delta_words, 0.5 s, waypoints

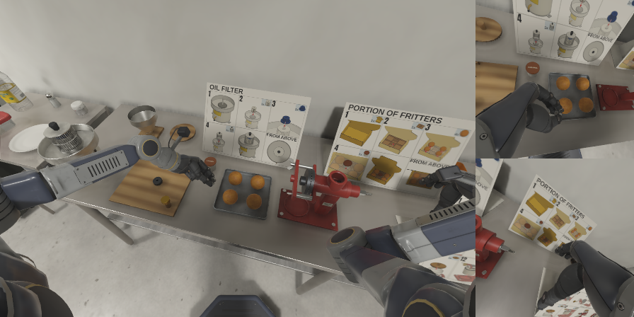R 476 454 246, 0 100 0, 42 0 91, 96, tips 15 -12 123, 21 106 124, 4 106 125, -13 107 122, -28 104 102. L -93 569 378, 66 62 -42, -5 -52 -85, 4, tips 14 -36 124, 24 -54 125, 7 -57 125, -10 -43 56, -22 -42 51. Base. Head 0 50. Camera 1525, 0 77 64, 100 0 0

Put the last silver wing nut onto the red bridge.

R right 0 tipaway 0t500500500 L right 73 up 19 near 20 tipnear 15 ccw 13 tipright 8 close 4t505479492i496513495m499511494r500500500l501502501 B500500500
